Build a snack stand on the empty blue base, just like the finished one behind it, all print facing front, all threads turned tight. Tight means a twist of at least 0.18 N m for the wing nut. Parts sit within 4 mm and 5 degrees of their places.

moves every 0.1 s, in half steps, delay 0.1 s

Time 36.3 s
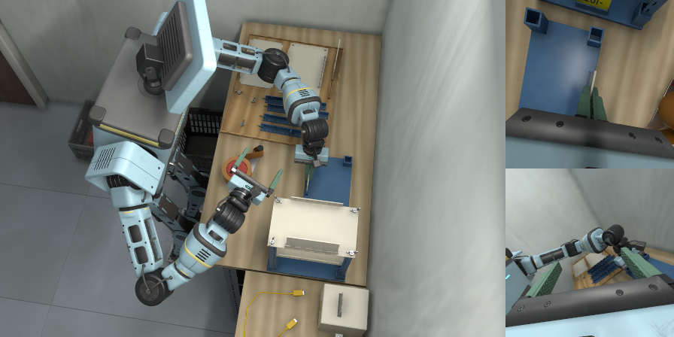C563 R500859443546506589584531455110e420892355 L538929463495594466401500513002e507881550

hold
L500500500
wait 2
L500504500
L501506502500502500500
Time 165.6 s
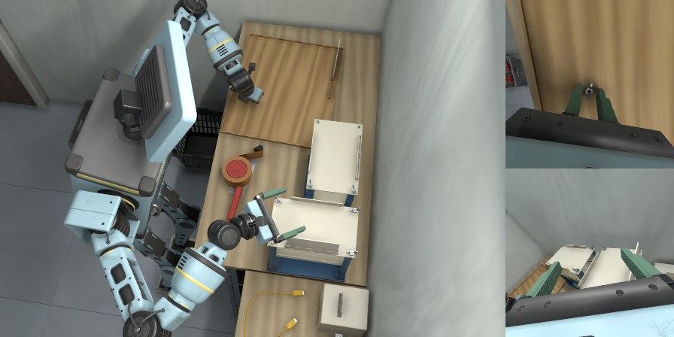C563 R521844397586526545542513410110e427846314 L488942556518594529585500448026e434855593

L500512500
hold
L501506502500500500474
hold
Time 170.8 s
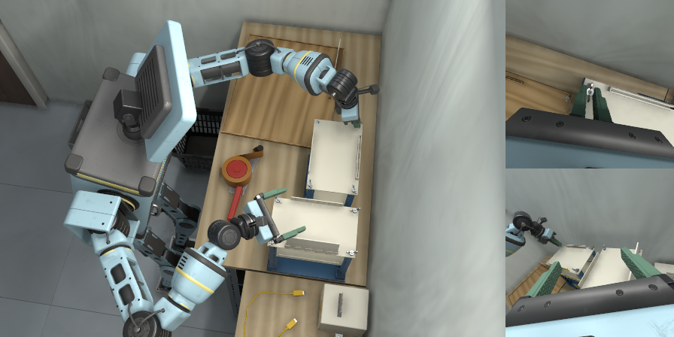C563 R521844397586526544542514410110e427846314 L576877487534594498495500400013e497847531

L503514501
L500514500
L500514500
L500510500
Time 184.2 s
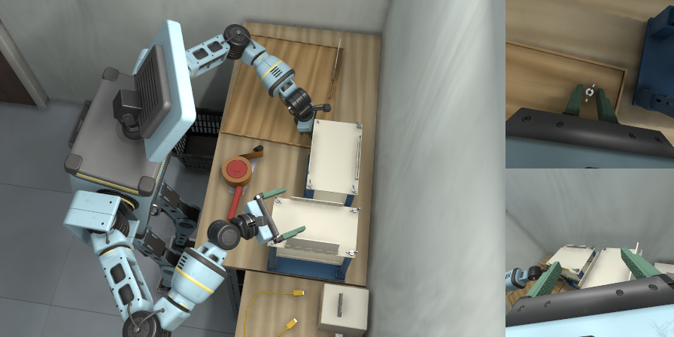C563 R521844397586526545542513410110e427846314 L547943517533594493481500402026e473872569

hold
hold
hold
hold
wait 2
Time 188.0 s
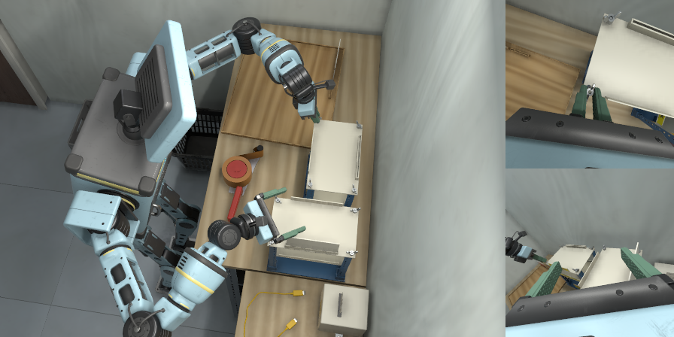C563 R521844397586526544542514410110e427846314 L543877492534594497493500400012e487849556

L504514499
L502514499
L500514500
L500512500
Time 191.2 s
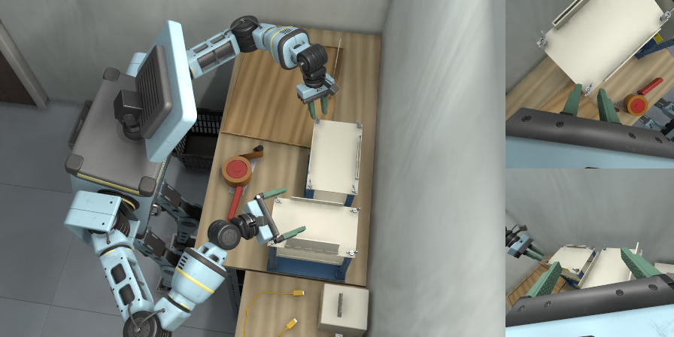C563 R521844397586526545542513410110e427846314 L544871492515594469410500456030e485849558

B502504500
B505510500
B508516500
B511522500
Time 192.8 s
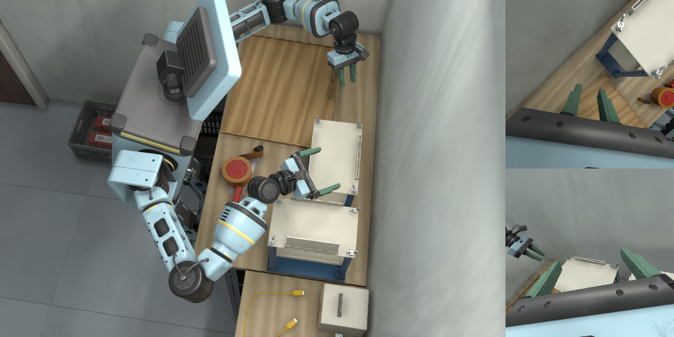C563 R547844430586526544542513410110e452846345 L569871524515594469410500456030e510849590

hold
R495514504483484506500 L481488494500486506500 B500500500
R491528511466466511500e492460501 L468478494498472513500
R490528514459460511500e500458506 L467474490497462518500
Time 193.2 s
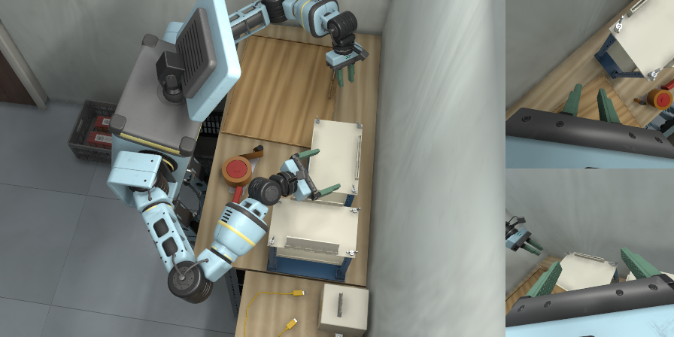C563 R546846430581532549549507413110e452845346 L567869523514594470414497449030e511849590

R489530510459460511500e512472511 L470480485498458520500
R488534508458458512500 L472482478498456520500
R485536507454454513500 L475484475499450521500
R482542510444442516500 L480488471498434526500
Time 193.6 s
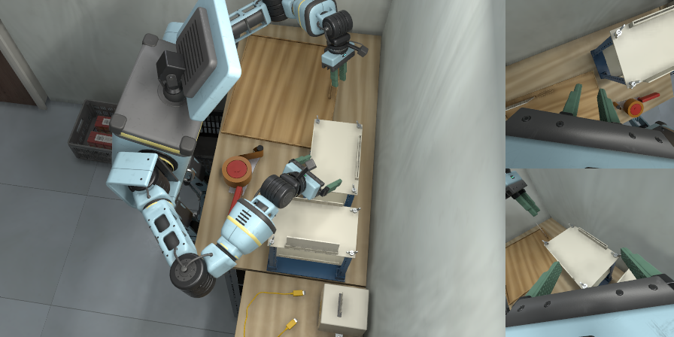C563 R544853432561555557573488433110e455839348 L560865519510596473435486425030e511846589

R480550509433432520460 L484490463499420530500
R479554507427428522460 L492494456502412531500
R477554501425426522460 L498498454506408530512
R480550496427428522460 L504504454507406527500
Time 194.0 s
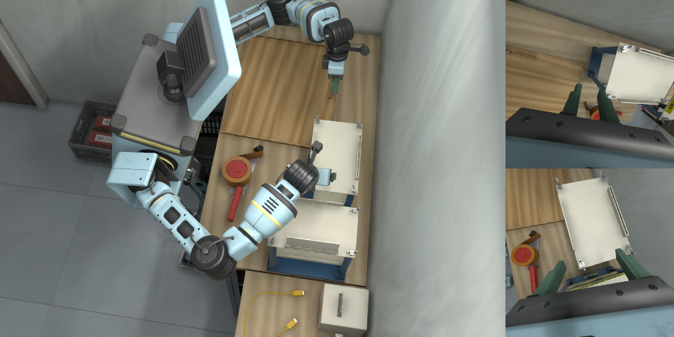C563 R540864433524587542597480486085e468834358 L558863511504598478493479403030e515842582

R484544495432434518465 L508506455509404522500e518474446
R488532496447448513500 L512508454511404520500
R492520494465466509500 L519508454509404516500
R496508495483484506500 L529514453511404513500
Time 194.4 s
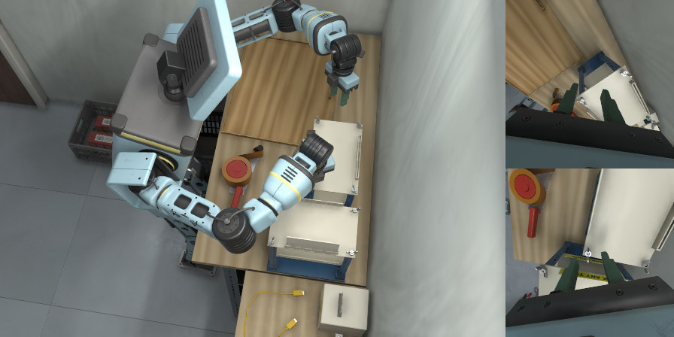C563 R536872433502600505594497534043e481828374 L560864501500599487561490422042e519837569

L537520452511406509500
L550528452512410504500
L557532456511418503500
L556532465509438501500
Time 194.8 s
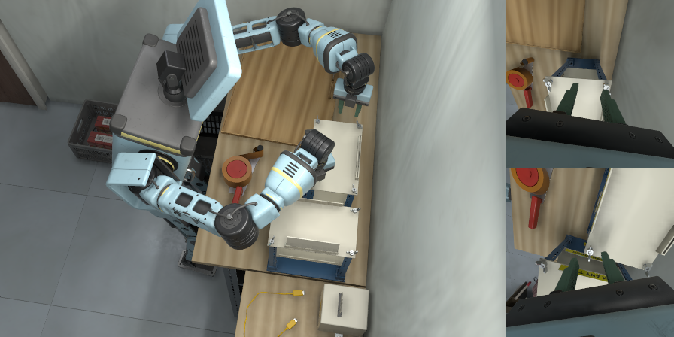C563 R536873432500600500592500538043e482828377 L569869491499600497598500478042e523835553

L545528477506458498500
L526516489501480497500
hold
L501500502500500500500
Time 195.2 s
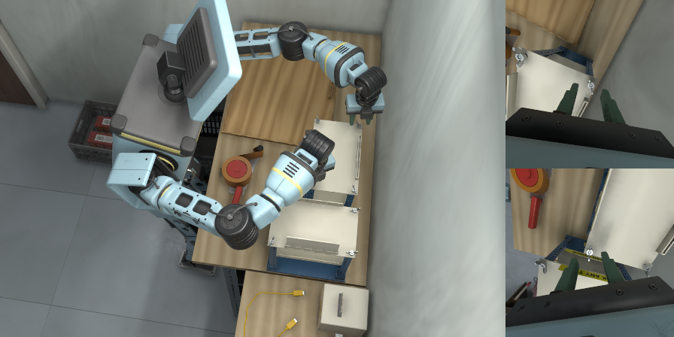C563 R536873432500600500592500538043e482828377 L577874487500600500600500505042e523836539

hold
hold
R500502500 L500502500500496500500
R499508503500498500500 L501504502500472500500
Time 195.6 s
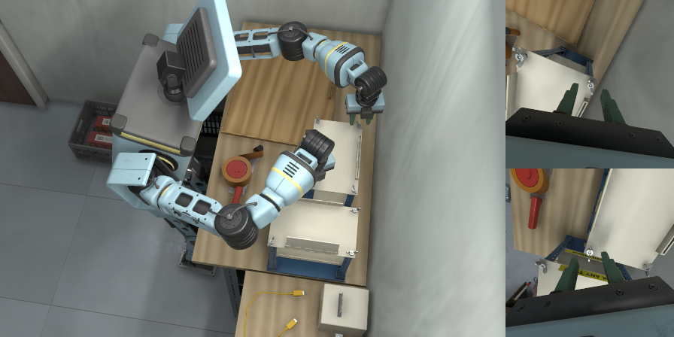C563 R536873432500600501592500538043e482828377 L577874487500600500600500505042e523836539

R499516504500496500500 L503508501500450500500
R499524504500496500500 L503516501500450500500
R499528503500496500500 L503524501500460500500
R500526500 L501526502499478498500
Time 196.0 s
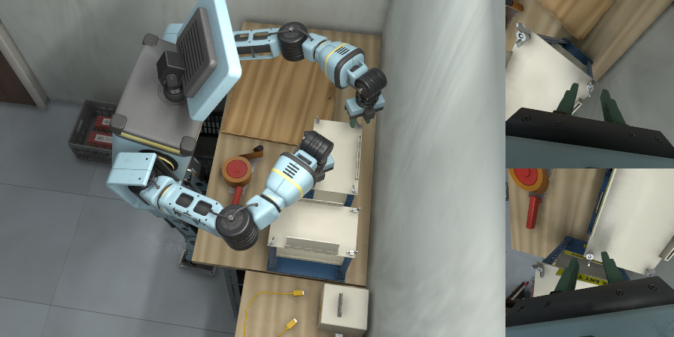C563 R536876433500600501591500541043e483829377 L577876487500600501593500536042e524837539

R502518499500500500460 L500522500499492498460
R500510500500500500460 L498512501498500501460
R498504501500500500463 L500504500498500501464
L500500500500500500500
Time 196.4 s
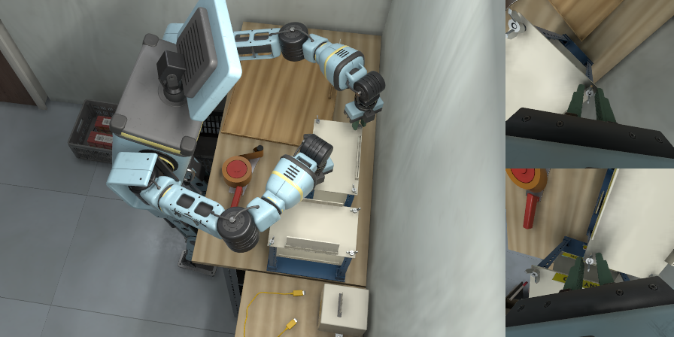C563 R536880433500600501591500541016e483831377 L577880487500600500591500542014e524839541

hold
hold
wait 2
R500500500498544501500 L500500500500546500500
R500500500498588501500e497484505 L500500500502592499500
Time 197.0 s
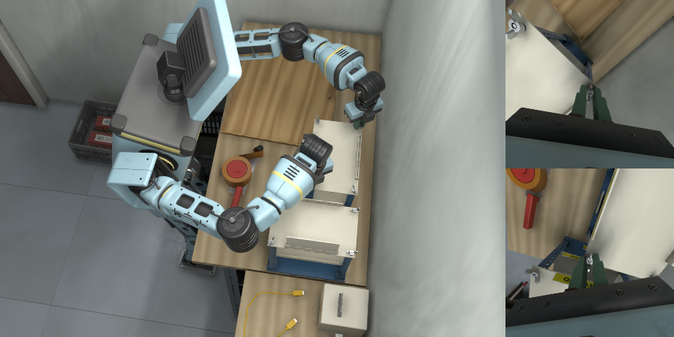C563 R536880433500600501591500541012e483831376 L577880487500600500591500542013e524839541

R500500500500604500500 L500500500506610500500
R500500500500606500500 L500500500510610499500
R500500500500606500500 L499500498515610493500
R500500500500606500500e495480504 L500500500519610487500
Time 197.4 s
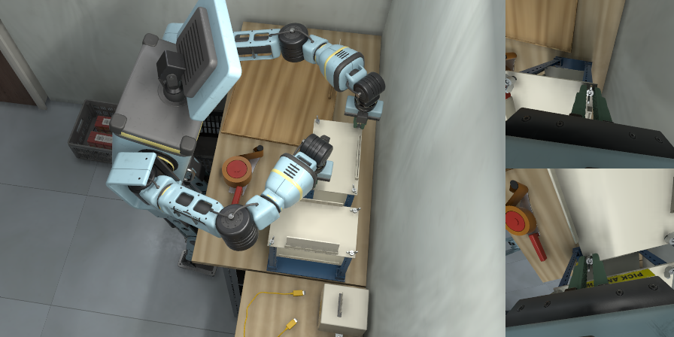C563 R536880433500600500596500472012e483828377 L577880487501600503595500470013e524839540

R500500500500606500500 L500500500518610484500
R500500500498606501500 L502500499513610481500
R500500500498606501500 L502500499509610482500
R500500500500606500500e493480504 L500500500504610486500
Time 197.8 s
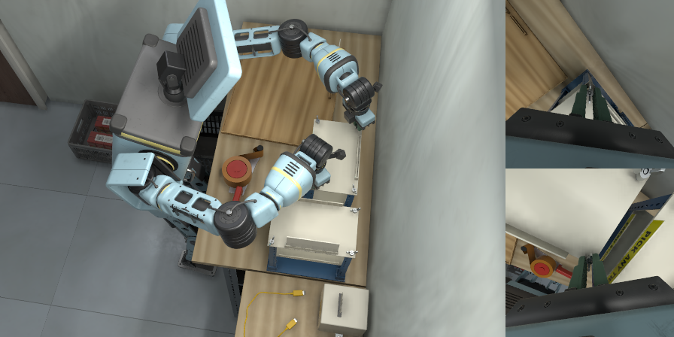C563 R536880433500600500547500412012e482825378 L577880487518598508542499409012e524838545

R500500500500604500500 L500500500501608491500
R500500500501602502500 L500500500501606496500
R500500500501600502500 L502500499502604499500
R500500500498598501500 L502500499502600499500
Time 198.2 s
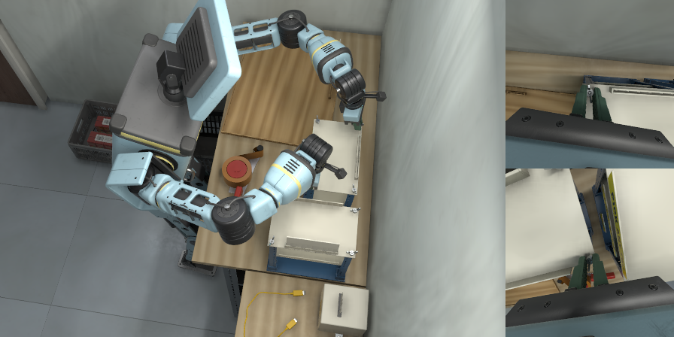C563 R536880433500600500472500404012e480821379 L577880487524597491463500407012e523840556

R500500500498596501500e493476511 L500500500503598501500
R498500501500592500500 L499500503508598504500
R498500501500594500500 L498500501514598504500
R500500500501594502500 L500500500520598502500
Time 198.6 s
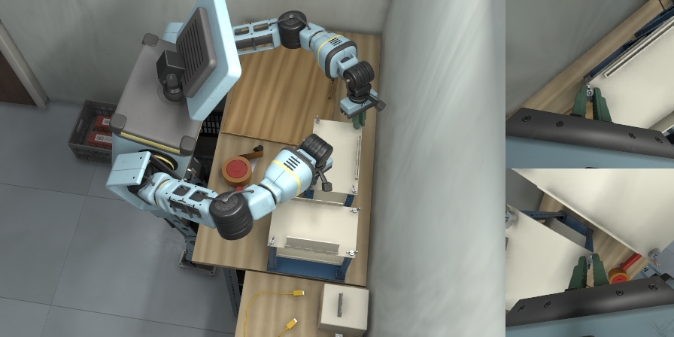C563 R536880433501600500416500446012e479817381 L577880487510597479410500457012e524843556

R500500500501596502500 L500500500523602501500
R500500500500600500500e492474515 L498500501524606496500
R500500500500592500500 L498500501522608491500
R500500500500554500500 L501500502516610491500
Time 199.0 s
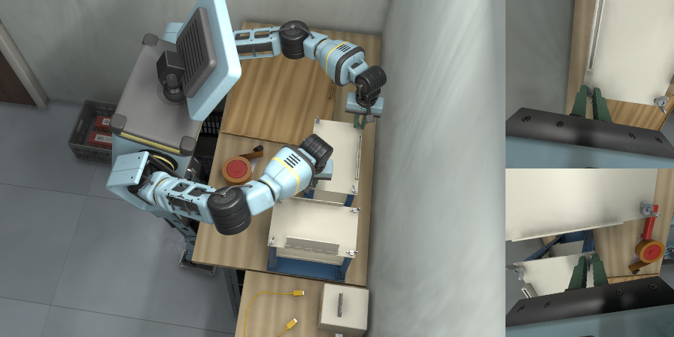C563 R536880433500600500401500516012e478812383 L577880487497600491405500531012e524841544

R501500502500504500526 L503500501510612492500
R501500502500446500500 L501500502505610496500
R500500500500406500500 L501500502501610497500
R499498498500392500500 L501500502502610499500
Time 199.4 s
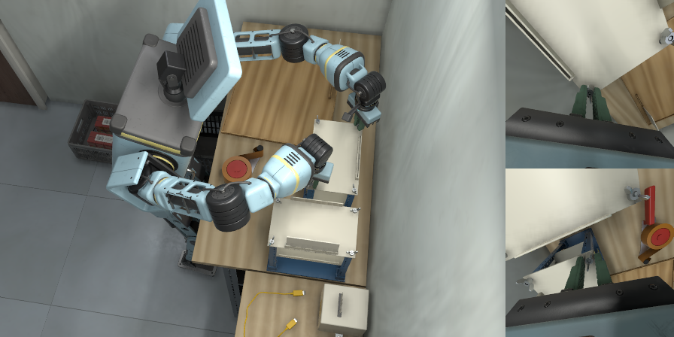C563 R536880433500600500402500521027e478812383 L577880487500600500458500591012e524840541

R500492500500390500500 L500500500502610499500
R500486500500388500500e504514492 L500500500502610499500e499502498
R500484500500388500504e502512493 L500500500500598500500
R500482500500390500500e503512495 L500500500500556500500e498494501
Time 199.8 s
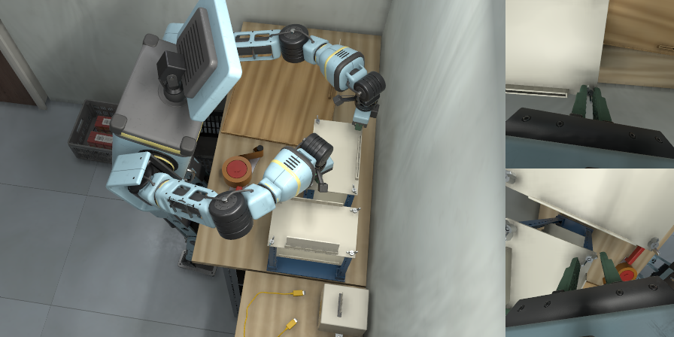C563 R536878433500600500418500443038e479817381 L577880487500600500538500593012e524841541

R500486500500390500500e504516492 L500500500500504500526
R500490500502388499500e504516492 L500500500500448500500
R500502500500388500500e506520494 L500500500500408500500
R501498502499390498500 L502494499500392500500
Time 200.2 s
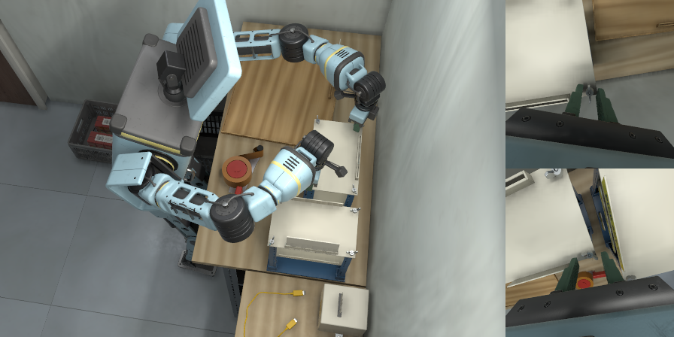C563 R536876433500600500487500401042e480820379 L577881487500600500544500590033e524840541

R500500500500388500500 L500494500498388501500
R500500500500388500500 L500490500498388501500
R500500500500388500500 L500482500496390501504
R500500500500390500500e503512497 L497480499492390509500
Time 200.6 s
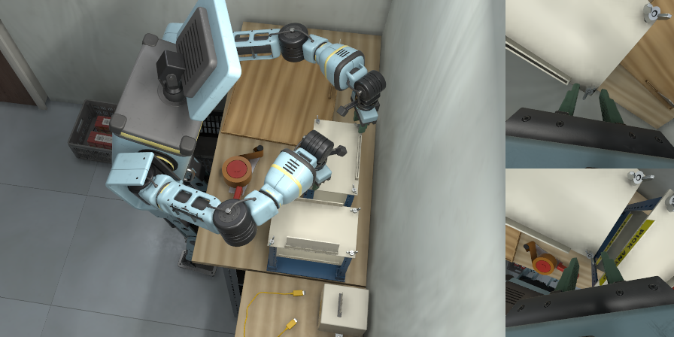C563 R536875433500600500564500423042e482824378 L577879487500600500465500594038e524839540

R500502500502390499500 L498484501485390513500
R500500500502392499500 L500492500481392513500
R500500500500394500500 L502498499478396509500
R500500500500396500500 L502500499476398504500
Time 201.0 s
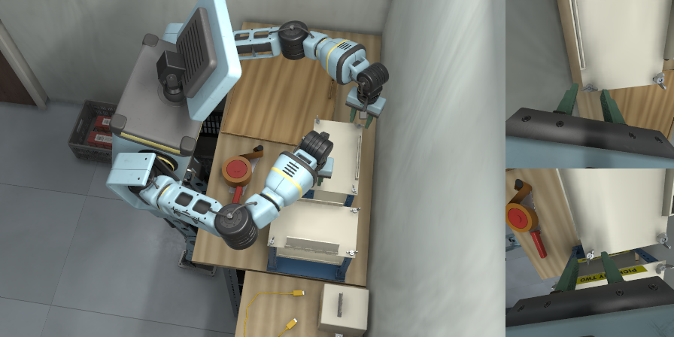C563 R536875433500600501600500495042e482828377 L577876487496599489408501538042e524839543

R501502502500398500500e502508499 L500500500477398499500
R500506500500400500500 L500500500485400499500
R500514500500400500500 L500500500494400500500
R499522498500398500500 L501500497498400501500
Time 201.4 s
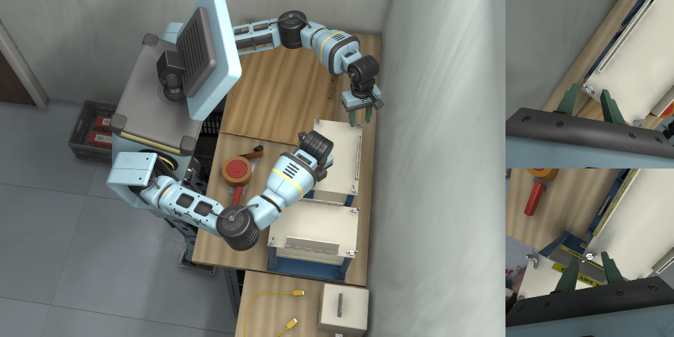C563 R536876433500600500575500566042e483831377 L577876487510597476407501464042e523841556

R500520500500398500500 L502500499498400501500
R500516500500422500500 L500498500499398504500e499476477
R500508500500462500500 L499500503501392510500
R500502500 L500500500502390512500
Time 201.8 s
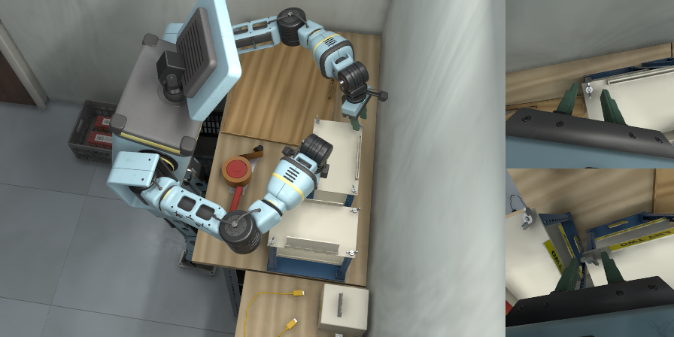C563 R536880433500600500516500599042e484836376 L577876487522597489457500410042e523838555

L500502500501390515500
L500500500497390516500
L498500501491390518500
L498506501487390517500
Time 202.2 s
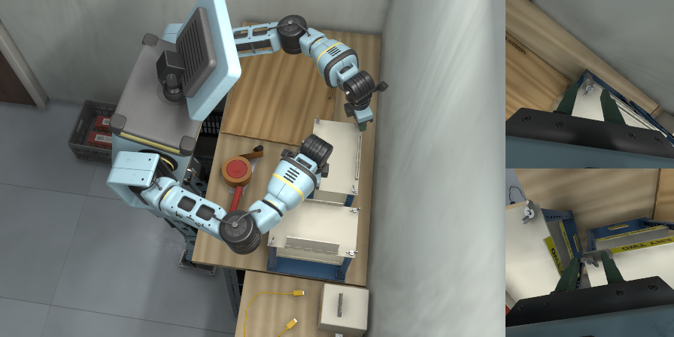C563 R536880433500600500512500599042e484836376 L578876487514599505537500407042e523835544

L500514500483390514500
L500520500486390509500
L500522500493390504500
R500500500500500500460 L500516500498414501460
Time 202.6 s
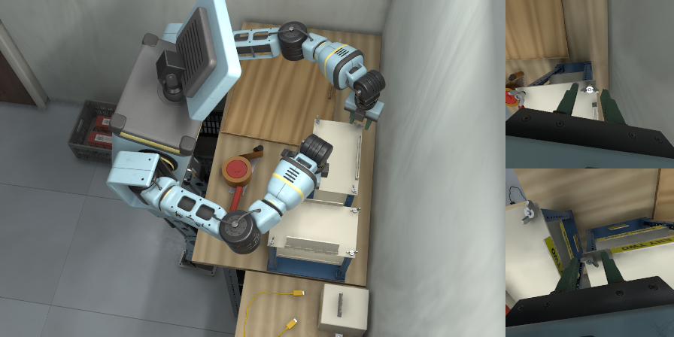C563 R536880433500600500512500599042e484836376 L577878487501600501593500464042e524838540

R499500498500500500460 L500508500500458500460
R499500498500500500460 L500502500500488500460
R500500500
hold
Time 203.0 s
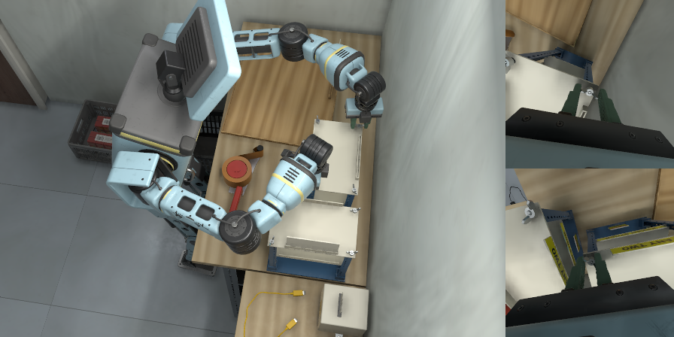C563 R536880433500600500512500599013e484836376 L577880487500600500600500503032e524839540

hold
hold
hold
R500500500500546500500 L500502500500502500510
R500500500500592500500e496484499 L500502500500508500506
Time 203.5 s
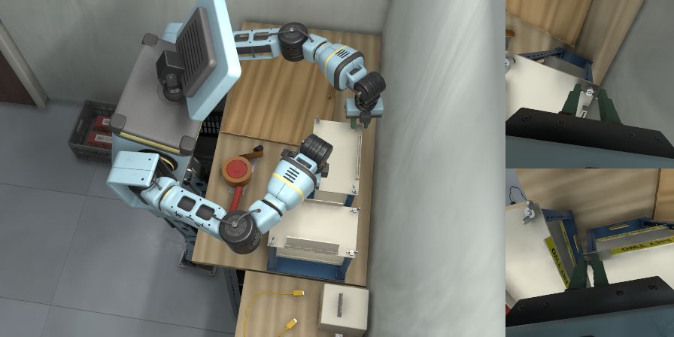C563 R536880433500600500516500599012e484836376 L577880487500600500600500503032e524839540

R500500500500610500500 L500502500500540500500
R500500500500610500500 L500498500502576499500
R500500500500610500500 L500496500508592498500
R500500500500610500500 L500492500515596493500
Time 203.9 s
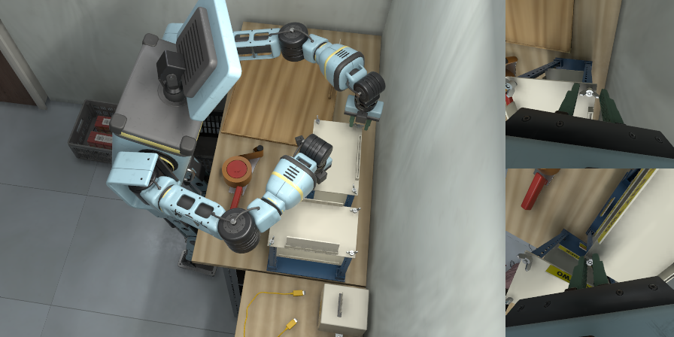C563 R536880433500600500582500557012e484833376 L577880487501600501594500465038e524839541

R500500500500612500500e497482503 L500488500517596486500
R500500500500612500500 L500484500515596482504e497480522
R500500500501610502500 L503490501511596484500e497484535
R500500500499610503500 L502496499506596487500
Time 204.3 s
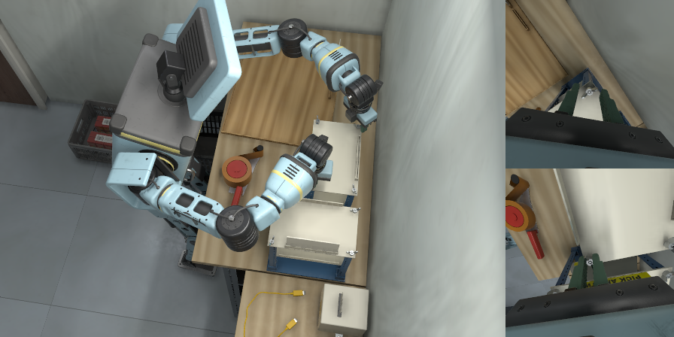C563 R536880433501600500597500477012e483830377 L577878487514599507547500412042e523836542

R500500500499612503500 L500514500502594493500
R500500500500612500500 L500514500501588496500
R498500501500610500500 L500514500500556500500
R497500499500610500500e496478508 L499506498500520500500
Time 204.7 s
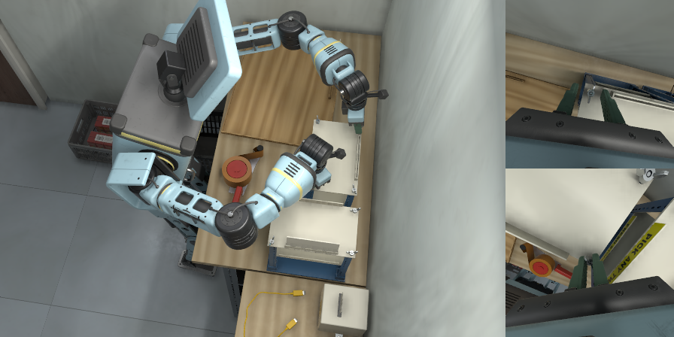C563 R536880433500600500549500413012e482827377 L577880487521598497483500401042e523838551

R499500498500612500500
R500500500501612502500 L500498500500500500500
R498500501499610503500
R498500501499610503500 L500500500
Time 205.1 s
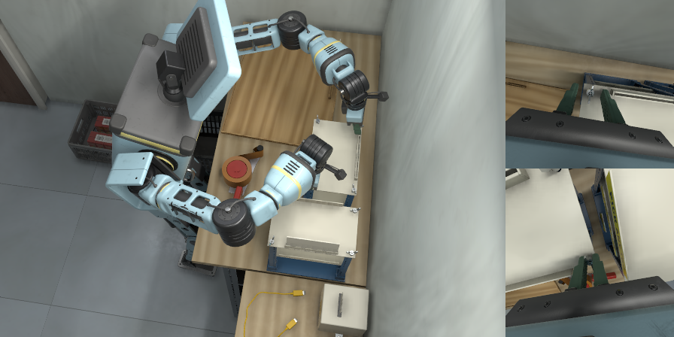C563 R536880433500600500469500405012e481823378 L577880487521598496479500402042e523838552

R500500500500612500500e492476507
R501500502500612500500
R501500502500610500500
R500500500500610500500
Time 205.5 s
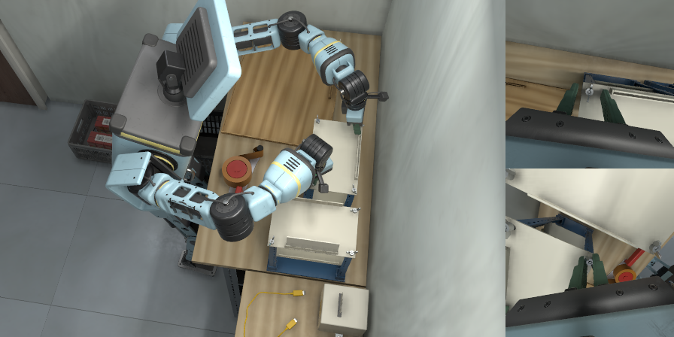C563 R536880433500600500409500459012e480818380 L577881487521598496479500402042e523838552

R500502500500610500500
R500502500501604502500e494474515
R500500500501566502500
R501500502500516500526
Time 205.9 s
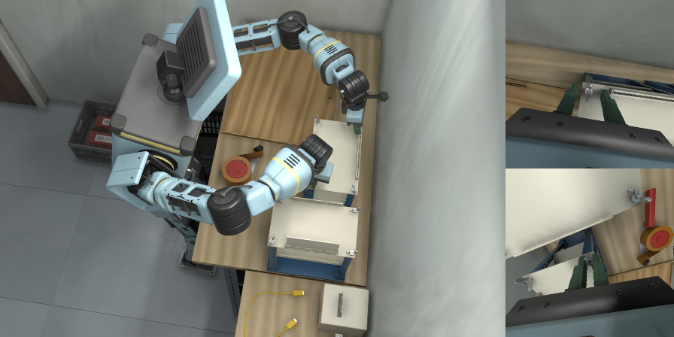C563 R536880433500600500406500533012e478814382 L577880487521598496480500402042e523838552

R501500502500458500500
R500500500500414500500
R499498498500394500500
R499494498500392500500
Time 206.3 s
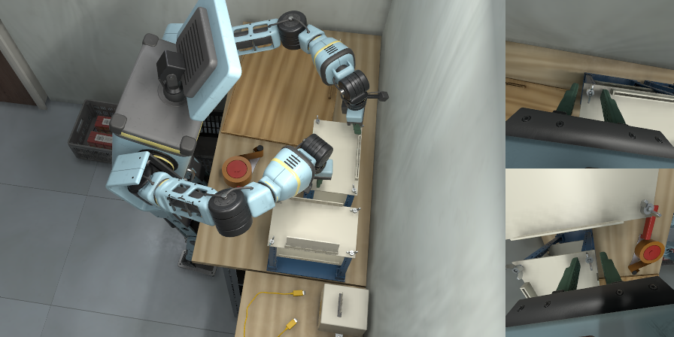C563 R536880433500600500400500495038e479815382 L577881487521598496480500402042e523838552

R500488500500392500500
R500484500500392500504
R500482500500392500500e503510497
R500484500502390499500e501506496
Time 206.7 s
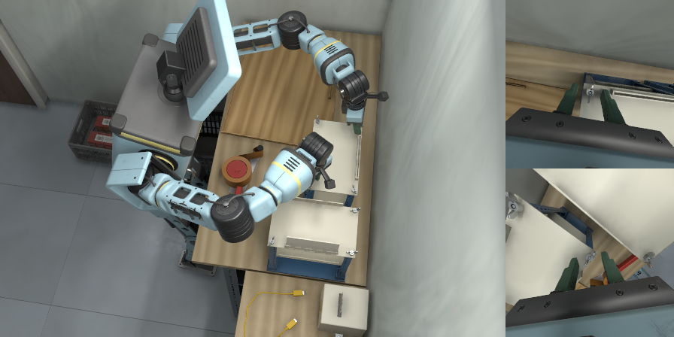C563 R536877433500600500435500424042e480819380 L577880487521598496480500402042e523838552

R500490500502390499500
R500498500500392500500
R502498499499392498500
R500500500500392500500
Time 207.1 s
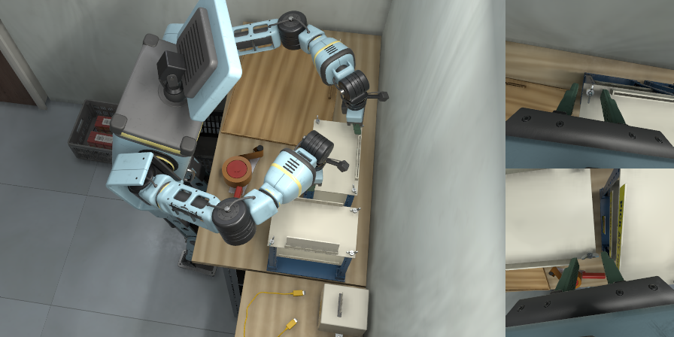C563 R536875433500600500510500401042e481822379 L577880487521598496480500402042e523838552

R500502500500392500500
R500500500502392499500e503512497
R500500500500390500500
R500500500500390500500
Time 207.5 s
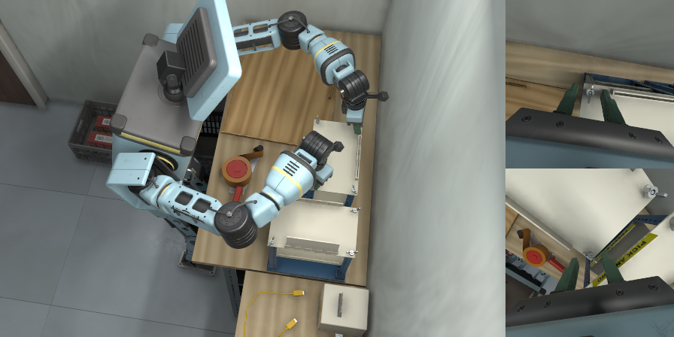C563 R536876433500600500579500439042e482826378 L577880487521598496480500402042e523838552

R500502500500390500500
R500500500500392500500
R500500500500392500500e501510497
R500500500500392500500
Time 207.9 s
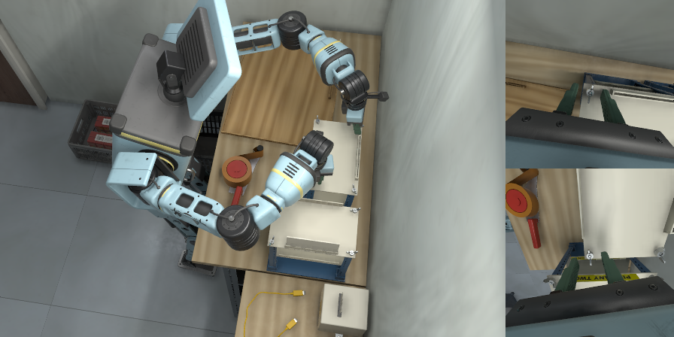C563 R536876433500600500599500516042e483830377 L577881487521598496480500402042e523838552

R500500500500392500500
R500502500500390500500
R500500500500390500500e501510497
R501502502500392500500
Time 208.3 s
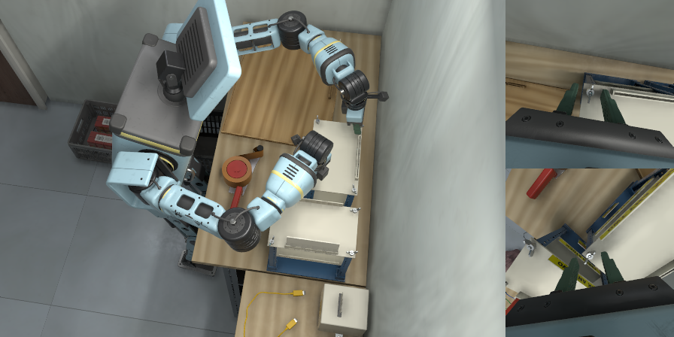C563 R536876433500600500556500583042e484833377 L577881487520598496480500402042e523838552

R500508500500392500500
R500516500501392502500
R500522500501390502500e503518497
R500522500500398500460e501514497 L500500500500500500460
